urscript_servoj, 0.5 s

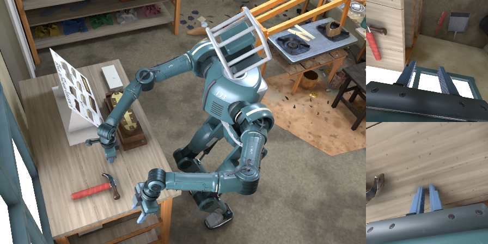R joints 84 1 -104 41 -84 77 44, 594 -43 14, 0 0 -100, -8 -100 0, 13. L joints 113 52 -113 81 -84 70 -154, 591 351 201, 34 -1 -94, 2 100 0, 51. Torso joints 353. Base. Camera 762 949 1476, -30 -57 -77, -91 40 7
servoj([1.4629, 0.0148, -1.8087, 0.7097, -1.4576, 1.3370, 0.7737]) # right
rq_move(225) # right
servoj([1.9739, 0.9160, -1.9704, 1.4080, -1.4671, 1.2191, -2.6933]) # left
rq_move(138) # left
set_torso([0.353])
set_base([0.000, 0.000, 0.0000])

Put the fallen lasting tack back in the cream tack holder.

servoj([1.4549, 0.0088, -1.8095, 0.6937, -1.4591, 1.3319, 0.7591]) # right
servoj([1.9730, 0.9148, -1.9703, 1.4060, -1.4665, 1.2190, -2.6943]) # left
